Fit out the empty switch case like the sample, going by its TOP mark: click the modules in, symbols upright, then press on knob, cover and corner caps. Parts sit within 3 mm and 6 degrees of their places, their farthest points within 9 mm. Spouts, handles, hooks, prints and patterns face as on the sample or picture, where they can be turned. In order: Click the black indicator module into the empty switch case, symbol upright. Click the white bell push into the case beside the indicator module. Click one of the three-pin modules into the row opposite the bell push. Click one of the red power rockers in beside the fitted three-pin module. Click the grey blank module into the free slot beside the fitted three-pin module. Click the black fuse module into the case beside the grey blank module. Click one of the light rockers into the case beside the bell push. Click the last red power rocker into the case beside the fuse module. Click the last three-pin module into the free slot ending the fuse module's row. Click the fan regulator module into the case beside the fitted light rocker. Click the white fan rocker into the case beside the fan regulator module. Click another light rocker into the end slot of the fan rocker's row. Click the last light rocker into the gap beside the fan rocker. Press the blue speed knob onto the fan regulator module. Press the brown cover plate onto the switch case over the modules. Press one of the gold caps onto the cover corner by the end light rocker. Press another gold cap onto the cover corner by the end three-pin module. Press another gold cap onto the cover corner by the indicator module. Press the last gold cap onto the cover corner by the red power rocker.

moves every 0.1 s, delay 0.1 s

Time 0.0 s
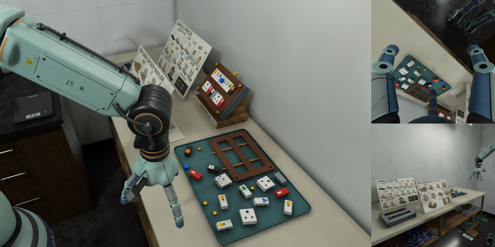C540 R485634345500600500442500582142t500418647i571541647m429541647e407531348

hold
R501496500
R501488501e500489500
R501481501e501478499
R502480502500500499500e503473498
R501489501e504480498
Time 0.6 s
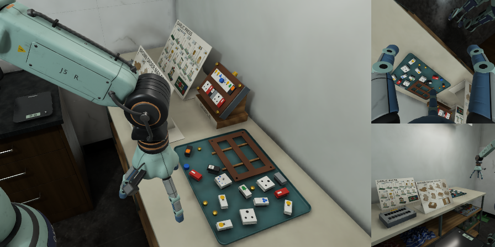C540 R485627345501600500442500582142t500418647i571541647m429541647e406526348

R498496498500500501500e503490499
R496501497
hold
hold
hold
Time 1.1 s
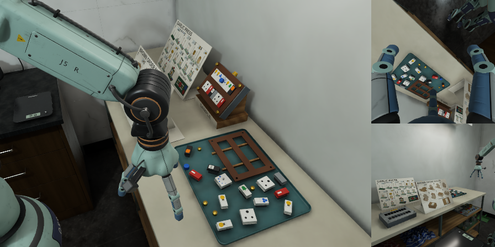C540 R485626345500600500442500582142t500418647i571541647m429541647e408521347

hold
B502500503
B504502510
B508503518
B511505526
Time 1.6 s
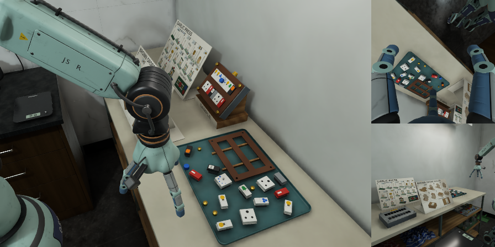C540 R485626348500600500441500581142t500418647i571541647m429541647e408521348

B515506534
B518507542
B521509549
B524510555
B526511561
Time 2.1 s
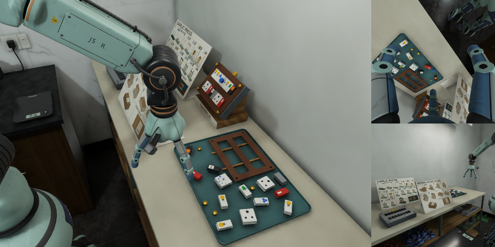C540 R489626372500600500429500571142t500418647i571541647m429541647e412521360

B528512567
B530514572
B531514574
B533515577
B534516581
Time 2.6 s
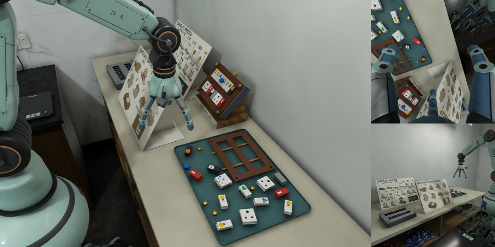C540 R486626415500600500413500550142t500418647i571541647m429541647e415521382

B534516582
B534516582
B535516583
B534516581
B534515580
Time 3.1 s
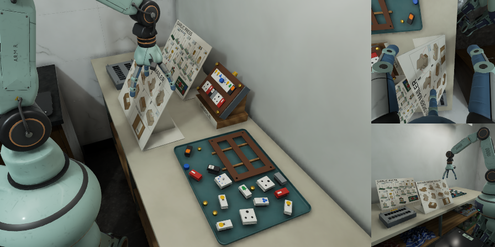C540 R468626463500600500402500521142t500418647i571541647m429541647e411521409

B532514577
B531514574
R500500499 B530514570
B528512565
B525511560
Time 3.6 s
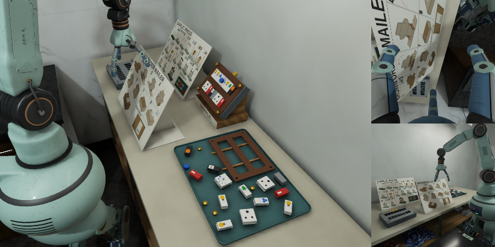C540 R440626499500600500400500493142t500418647i571541647m429541647e399521432

B522510554
B520508547
B517507540
B514506533
B511504525
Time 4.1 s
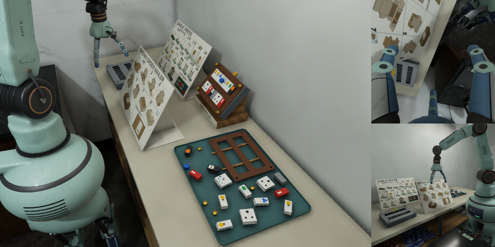C540 R416626518500600500403500475142t500418647i571541647m429541647e388521445

B507503517
B503501508
hold
hold
hold
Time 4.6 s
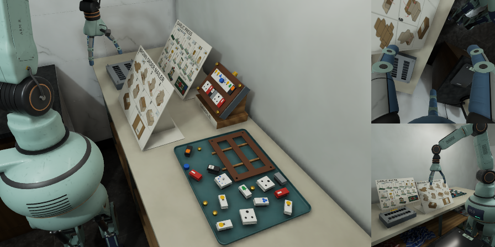C540 R411626521500600500404500471142t500418647i571541647m429541647e385521448

hold
R500500499t500501500i499500500m501500500
R506498494500503500500t500512500i490494500m510494500
R513495488500508500500
R522491478500515500500t500511499i491495499m509495499
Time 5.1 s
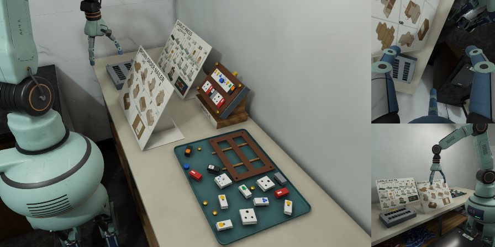C540 R413625520500600500404500474134t500425647i565538647m435538647e385521447

R530488469500522500500t500507499i491495499m509495499
R535487463500529500500t500506500i490495500m510495500
R537488461499534500500t500505500i490494500m510494500
R536489463499535500500t500505500i489494500m511494500
R535490466499536499500t500507500i490494500m510494500
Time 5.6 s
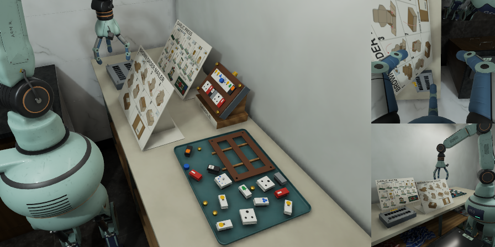C540 R430619501499600501403499524104t500437647i550529647m450529647e384518437

R533491468499536499500t500508500i490494500m510494500
R532492469499536500500t500509500i490494500m510494500
R531493470499536500500t500509500i490494500m510494500
R530494471499536499500t500509500i490494500m510494500
R529495472499535499500t500510500i490494500m510494500
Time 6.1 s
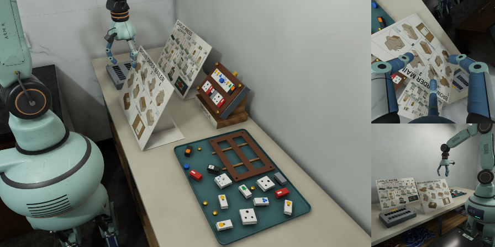C540 R447614484499600501439499579073t500449647i536521647m464521647e384518433

R528496472499536500500t500512500i490494500m510494500
R528498473499536500500t500512500i496497500m504497500
R528499474499536500500t500512500i496498500m504498500
R528499474499535500500t500505500i499499500m501499500
R528500473499536499500t500508498i486492495m514492495
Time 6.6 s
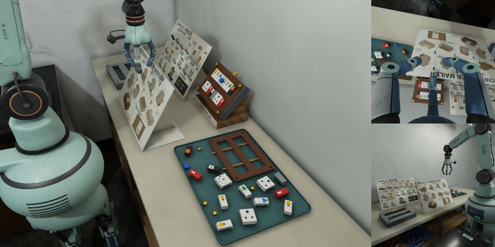C540 R463613469499600500503500600046t500467647i526515647m474515647e388518433

R528502474499535499500t500504500i499499500m501499500
R528504474500536500500t500511497i487493495m513493495
R528506474500536500500t500522491i478487487m523487487
R528507474499536500500t500499501i505503502m495503502
R527510475499535499500
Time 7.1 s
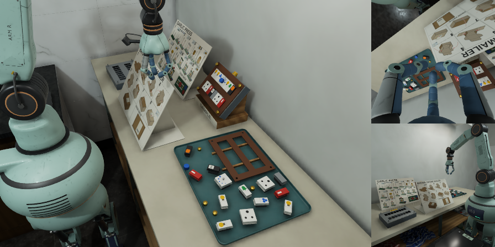C540 R478615454499600501565500576005t500484641i507504639m493504639e398519433

R527513475499535499500
R528517475500536500500
R528520476500536500500
R526526478499536499500
R524531480499536499500
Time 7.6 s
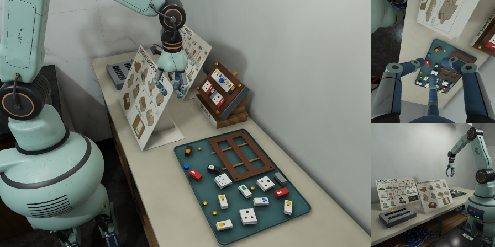C540 R493624440499600500598501519039t500472647i524514647m476514647e412523432

R521537484500535500500
R519543487500535500500
R516550492499536499500
R511555496499535499500
R506559501500532499500
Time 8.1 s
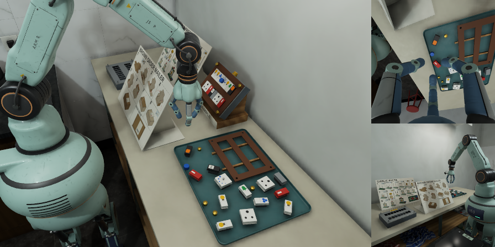C540 R503647433499600500589501454040t500472647i524514647m476514647e430532430

R502560505500528499500
R499554507500517499500
R497545508500507499500
R496532507
R497521505500500500500
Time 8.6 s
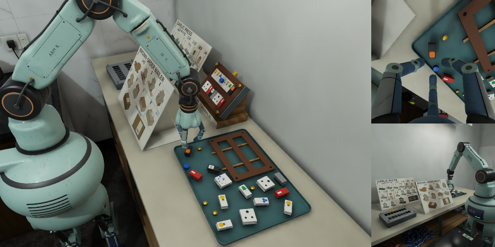C540 R503676436500600500568500426040t500472647i524514647m476514647e446545433

R498510502
hold
hold
hold
hold
R501503501
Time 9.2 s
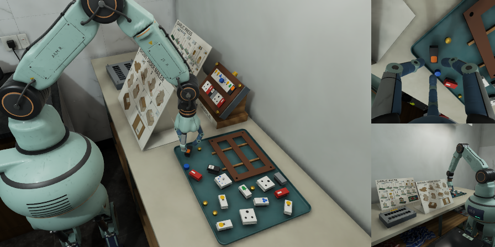C540 R502679436500600500568500427040t500472647i524514647m476514647e448547434

R501507501
R501513501
R501516502
R501516501
R501513501
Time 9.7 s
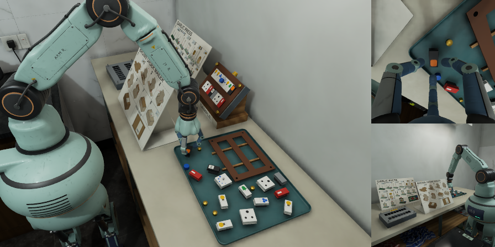C540 R503684437499600500568500427040t500472647i524514647m476514647e451551435

R500509500
R500506500
hold
hold
Rt500506500i494497500m506497500
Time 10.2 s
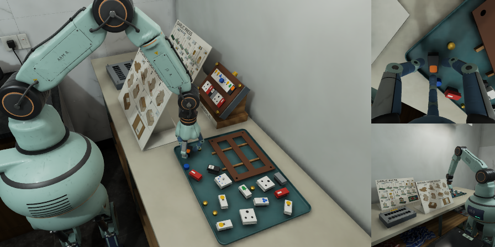C540 R503689437500600500568500427040t500472647i524514647m476514647e453554435

Rt500503499i498499499m502499499
Rt500506498i492495497m508495497
Rt500505500i495497500m505497500
Rt500503501i497498501m503499501
Rt500502501i498499501m502499501
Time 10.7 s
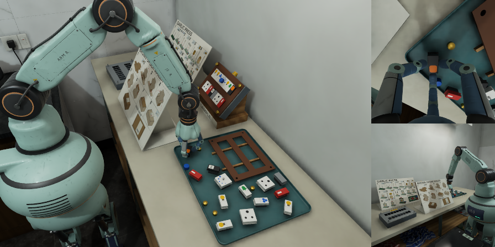C540 R503689437500600500568500427026t500478645i518510645m482510645e453554435

Rt500502499i497498498m503498498
Rt500506497i492495495m508495495
Rt500508496i489493494m511494494
hold
hold
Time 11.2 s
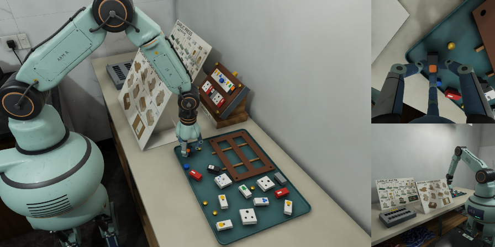C540 R503689437500600500568500427022t500480646i516509645m484509645e453554435

R500492500t500508496i489494494
R502482501500499500500m510494495
R512474505500496499500i489493494
R522470512500493500500t500508496m511494494
R527471529500489500500
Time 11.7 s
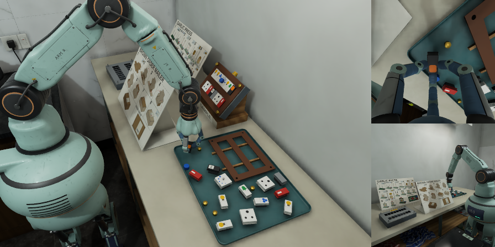C540 R505682438500600500570500428021t500480645i516509645m484509645e451550435

R526475545500486500500
R516479556500483500500
R506480559500480500500
R497480560500478500500
R491481560500478500500t500510496i488492494m511494495
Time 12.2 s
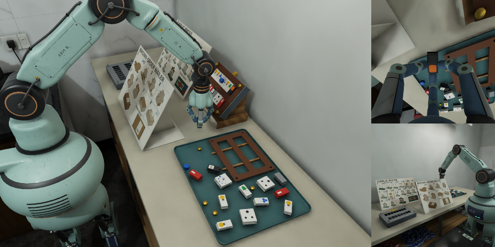C540 R515669462500600499587500451021t500480645i516509645m485508645e448551446

R487482559500476501500
R485482559501475501500i487492493m512494494
R483482559501474501500t500511495i486491492m513493493
R481482557501474500500
R479483557501473500500
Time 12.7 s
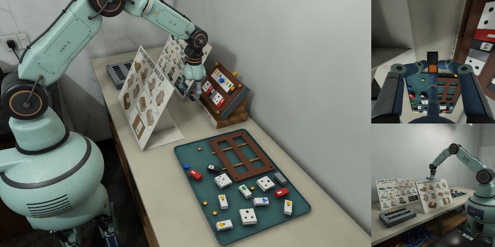C540 R509659495499600499600501495021t500480645i516509645m485509645e441552460

R478483558500472501500
R477484558500471501500
R476485557501472501500
R474487556501473501500
R473488556501473501500
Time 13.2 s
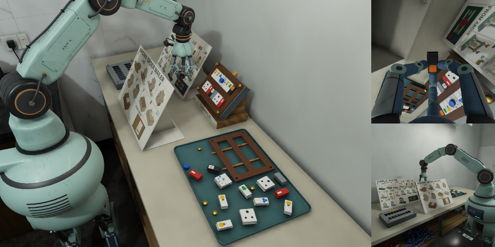C540 R497650526499600499589501546021t500480645i516509645m485508645e435556474

R471491556501473500500
R468494555501473500500
R465498553501474501500
R463502551500476501500
R460510547500478501500
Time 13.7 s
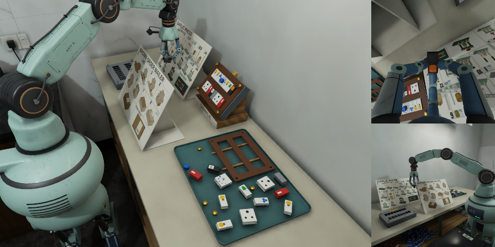C540 R480645556499600499555502583021t500480645i516509645m485508645e428568489

R456517542501479501500
R454524535501480500500
R453530529501482500500
R454536522501485501500
R456539516501488501500
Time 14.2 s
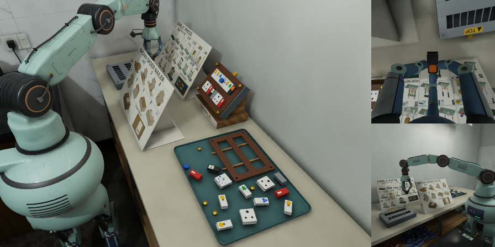C540 R456656578499600498519502598021t500480645i516509645m485508645e418583501

R461537509501493500500
R467532505500497500500
R476523503
R485516502
R494507501
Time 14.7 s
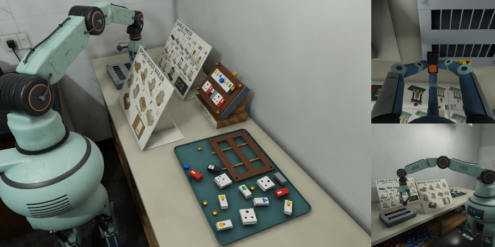C540 R437674583499600498507502600021t500480645i516509645m485508645e409585506

hold
hold
R500500500
Ri487490492m512493494
hold
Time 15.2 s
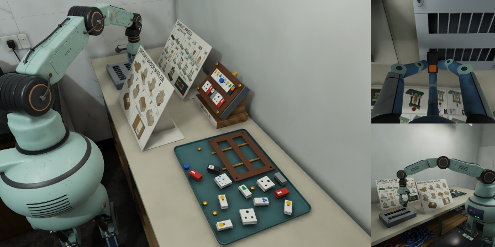C540 R435676583498600498507502600021t500480645i516509645m485508645e408585506

hold
hold
R500501500
R499504500501500501500
R499506500
R500507500
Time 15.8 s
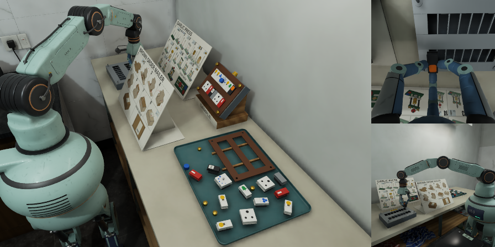C540 R435677583497600499507501600021t500480645i516508645m485508645e408585506

R500508500500501500500
R500508500
R500508500
R500506500
R500504500
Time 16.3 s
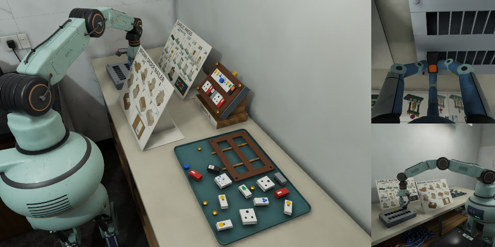C540 R435681583497600499508501600021t500480645i516508645m485508645e409587507

hold
hold
Rt500509496i490493494m509495495
Rt500503499i496497499m503498499
Rt500499500i501500500m499500500
Rt500497500i503501500m497502500
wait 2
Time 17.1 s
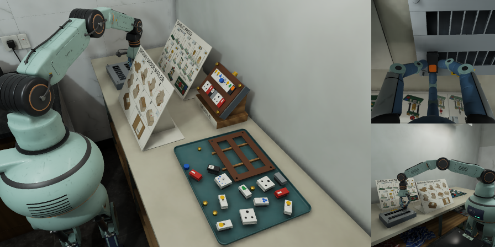C540 R435682583497600499508501600025t500478645i518509645m483509645e409588507

R500499500
R500490500i502502500m498501500
R499482500500502500500t500499501i502502501m497502501
R496486501500514499500t500498501i502503501
R493495502500527498500t500501501i499500501m500500501
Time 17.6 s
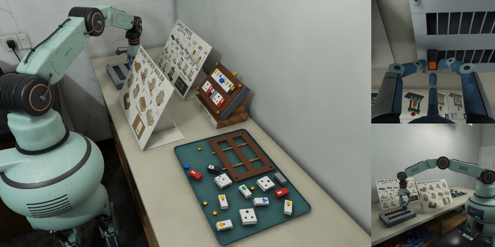C540 R435678583497600499509501600030t500477645i520511645m481511645e408586506

R492500503500533498500t500507497i490495496m509495496
R493500502500531499500t500504501i497498501m502499501
R496500501500519499500t500501500i499500500m501500500
R498500500500507500500t500510496i488493494m512493494
Rt500500501i501500501m500500501
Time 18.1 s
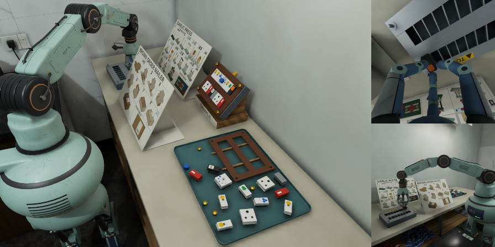C540 R431677584500600500555500584023t500480646i517510646m483510645e406583506

R500501500t500508497i490494495m510495496
R501504500t500495503i507504504m493504504
R500508500
R500510500
R500510501
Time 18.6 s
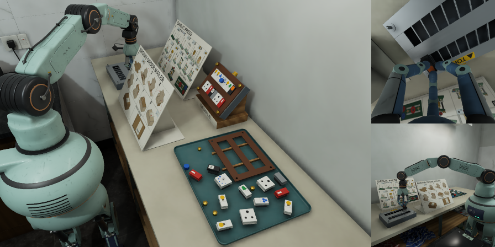C540 R431678584500600500556500583017t500483646i514508645m486508645e406584507

R500508500
R500507500t500498500
R500509500t500497501m497502502
R500512500
R500514500500500500500m496502503
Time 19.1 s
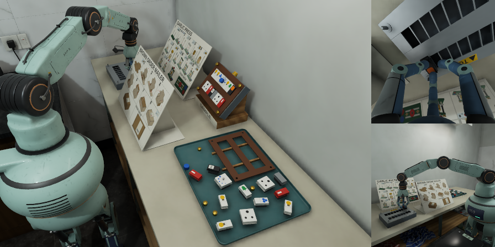C540 R431681584500600500556500583021t500481646i517510647m485509645e406586507

R500514500
Rt500496502m495502503
hold
Rt500495503m494502504
Rm494503504
R500511500m493503504
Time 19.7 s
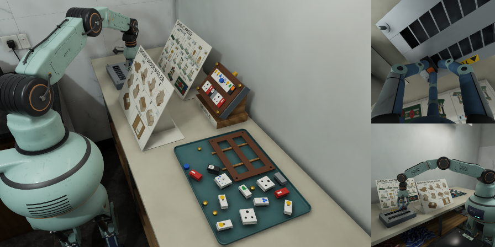C540 R431682584500600500556500583021t500481646i517510647m485509646e406587507

R500504500t500495503
R502494500t500494503m492504504
R513479500
R528466499t500495500i504503500m493504500
R543465494t500495498i507504500m496502498
R553471489m498501497
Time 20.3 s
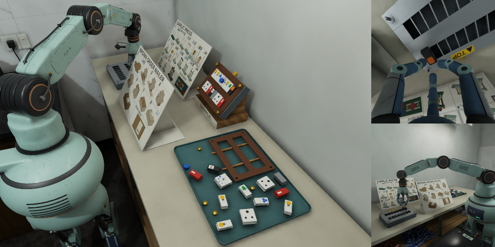C540 R437674584500600500556500583031t500475648i518510647m477513649e409584506

R557476483t500498499
R557479478500499500500m500500499
R555481471
R553484466
R551486462
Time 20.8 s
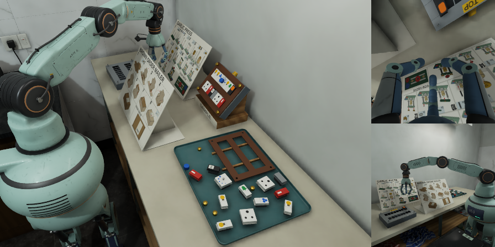C540 R467661574499600501555500584040t500472647i524514647m476514646e424583499

R548490458
R546491454
R543492452500499499500
R541494449
R538496447
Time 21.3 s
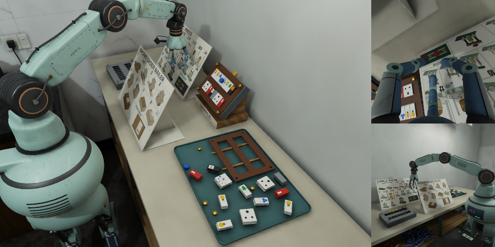C540 R493655550500600501554499584040t500472647i524514647m476514646e435573486

R535497446
R533498444
R531500443499499500500
R530501442
R528503441
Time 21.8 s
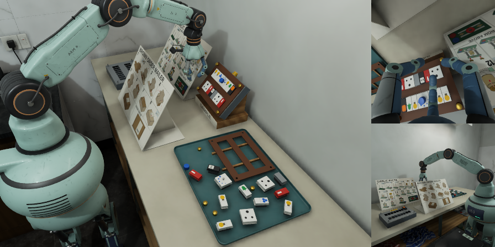C540 R511653520500600501554499584040t500472647i524514647m476514646e443563471

R527503440
R524505440
R523506440
R522507439
R521507439500499500500
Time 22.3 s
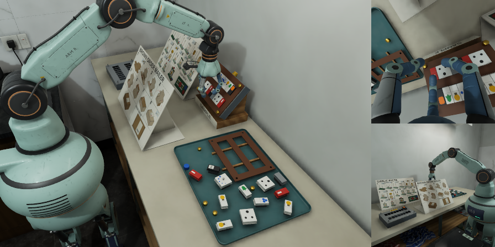C540 R525655487500600501553500585040t500472647i524514647m476514646e450559456

R520508438
R518510438
R517511438
R516512439
R516513438499499499500
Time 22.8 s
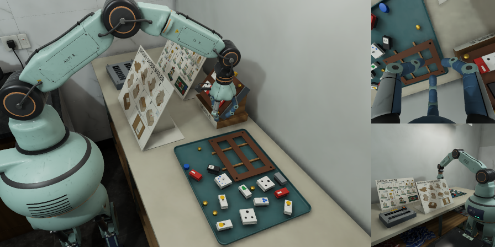C540 R535660453499600501553499585040t500472647i524514647m476514646e457560439

R515514438
R515515439
R514517438
R514518439
R514520441
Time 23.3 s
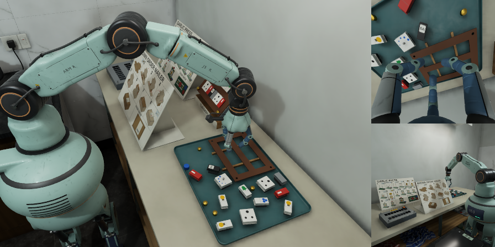C540 R543668419500600501552499586040t500472647i524514647m476514646e464568422

R513521448
R511520458
R509516471
R507512482
R504506492
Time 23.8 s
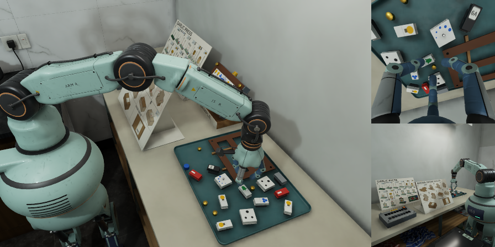C540 R549679394500600501552500586040t500472647i524514647m476514646e469583408

R501502497
hold
hold
hold
R500503500
